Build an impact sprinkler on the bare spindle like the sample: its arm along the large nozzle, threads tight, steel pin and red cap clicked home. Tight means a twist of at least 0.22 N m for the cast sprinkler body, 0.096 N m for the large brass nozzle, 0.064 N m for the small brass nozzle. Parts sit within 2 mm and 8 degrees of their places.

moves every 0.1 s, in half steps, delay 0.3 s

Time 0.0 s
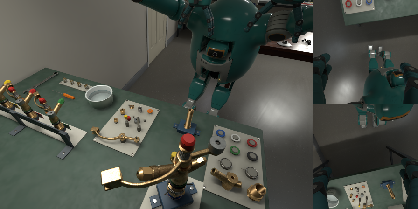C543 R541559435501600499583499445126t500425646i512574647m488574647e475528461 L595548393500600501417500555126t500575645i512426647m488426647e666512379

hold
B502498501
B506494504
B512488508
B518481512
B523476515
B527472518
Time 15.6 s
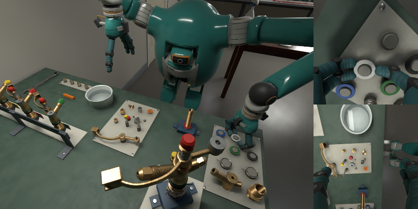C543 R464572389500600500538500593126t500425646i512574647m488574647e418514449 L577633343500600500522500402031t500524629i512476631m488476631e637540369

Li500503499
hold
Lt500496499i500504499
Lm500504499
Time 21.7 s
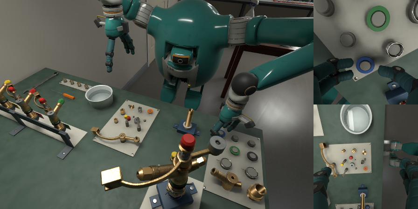C543 R464572389500600500538500592126t500425646i512574647m488574647e418514449 L563629348500600500415500447040t500529629i512472630m488472630e629538364

L500524500
L500514500
L499506501
hold
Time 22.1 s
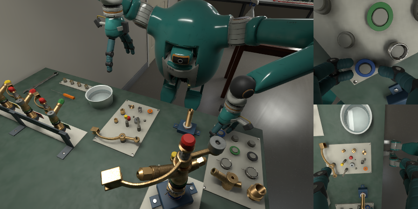C543 R464572389500600500538500593126t500425646i512574647m488574647e418514449 L563632348500600500415500447040t500529629i512472630m488472630e628539363

L500500500
hold
Lt500494500i500504500m500504500
Lt500493500i500511500m500512500
hold
Li500505500m500505500
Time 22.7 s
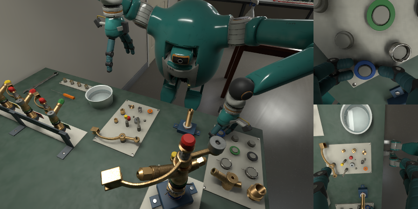C543 R464572389500600500538500593126t500425646i512574647m488574647e418514449 L563633348500600500415500447040t500529629i512472630m488472630e628540363

Lt500501499i500499499m500499499
Lt500499498i500500498m500500498
Lt500496497i500502498m500503498
Lt500496498
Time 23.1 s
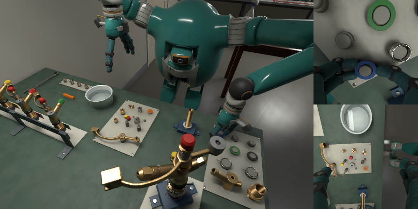C543 R464572389500600500538500593126t500425646i512574647m488574647e418514449 L563633348500600500415500447029t500525630i512479631m488479631e628540363

Lt500495499i500504499m500505499
L500496500
L500490500i500504499
L500482500
L497472500500498500500
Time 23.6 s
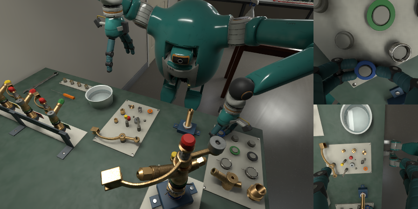C543 R464572389500600500538500593126t500425646i512574647m488574647e418514449 L563633348500600500415500447028t500524628i512479630m488479630e628540363

L482458501499490501500
L466448506500482500500
L449440509500472500500
L441434509501464501500e459466490
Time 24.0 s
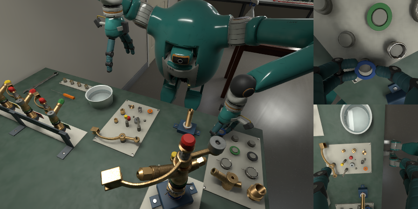C543 R464572389500600500538500593126t500425646i512574647m488574647e418514449 L563630348500600500416500446028t500524629i512479630m488479630e629539364

L435436511501462501500
L431440513500462500500
L429454514500462500500
L429466514500462500500
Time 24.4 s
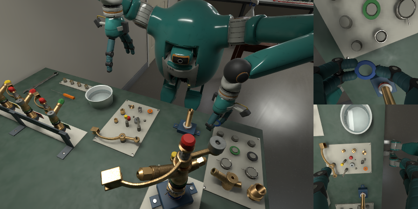C543 R464572389500600500538500593126t500425646i512574647m488574647e418514449 L551615350500600500431500428028t500524629i512479630m488479630e620532362

L435484517500468500500
L443498517501474501500
L467504510501484501500e467492496
L489504503
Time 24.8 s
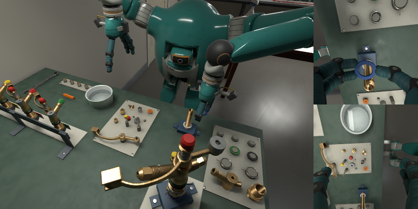C543 R464572389500600500538500593126t500425646i512574647m488574647e418514449 L538607352500600500451500413028t500524629i512479630m488479630e610528359

L500500500
hold
hold
hold
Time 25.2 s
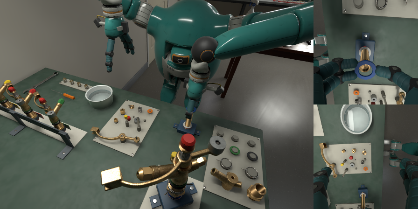C543 R464572389500600500538500593126t500425646i512574647m488574647e418514449 L530606355500600500462500407028t500524629i512479630m488479630e602526358

L500502500
L500504503
L500510503
L500518500
L500532500
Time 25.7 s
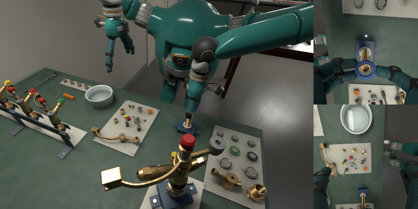C543 R464572389500600500538500593126t500425646i512574647m488574647e418514449 L530606355500600500462500408028t500524629i512479630m488479630e602527358

L500544500
L500558500
L500568500
L500560500
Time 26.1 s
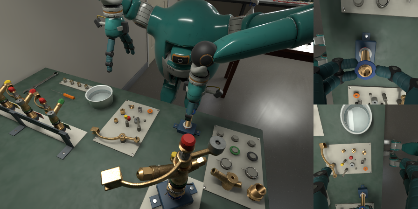C543 R464572389500600500538500593126t500425646i512574647m488574647e418514449 L530611355500600500462500408028t500524629i512479630m488479630e602528357

L499542499
L499520499
hold
hold
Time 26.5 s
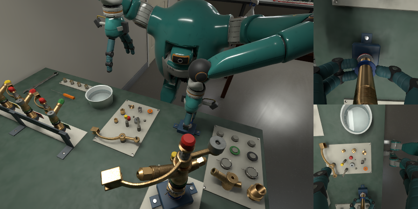C543 R464572389500600500538500593126t500425646i512574647m488574647e418514449 L531624355500600501462501408028t500524629i512479630m488479630e599535354

L500498500t500497499i500503500
Lt500499500i500501500m500501500
L500498500t500501500i500499500m500499500
L500498500t500502500i500498500m500498500
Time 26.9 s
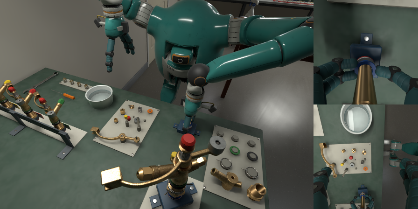C543 R464572389500600500538500593126t500425646i512574647m488574647e418514449 L530626355500600500462500408028t500524629i512479630m488479631e598536354

L500492500t500503500i500497500m500497500
L504486496t500505500i500496499m500496499
L524482482t500507501i500492500m500492500e525488508
L544480462t500505500e544486513
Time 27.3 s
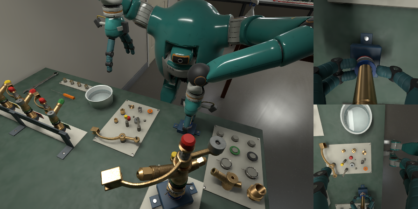C543 R464572389500600500538500593126t500425646i512574647m488574647e418514449 L530626355500600500462500408031t500526629i512477631m488477631e599536354

L555482436m500495500
L561484417m500498500
L562486407
L561486405
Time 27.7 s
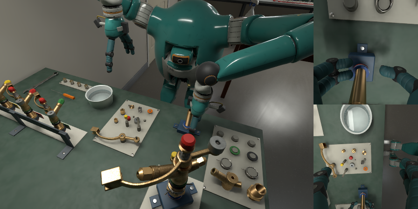C543 R464572389500600500538500593126t500425646i512574647m488574647e418515449 L537622349500600500462500408045t500532630i512470630m488470631e604534355

L561488405
L559488404
L556490404e503504500
L556492404e496508496
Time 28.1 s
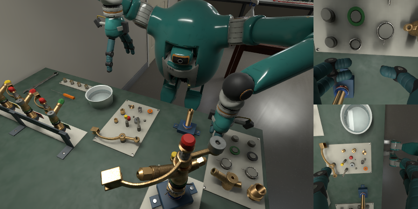C543 R464572389500600500538500593126t500425646i512574647m488574647e418514449 L550619329499600501462500408046t500533629i512469631m488469631e614536358

L556494404
L556502407
L547502419
L535504439
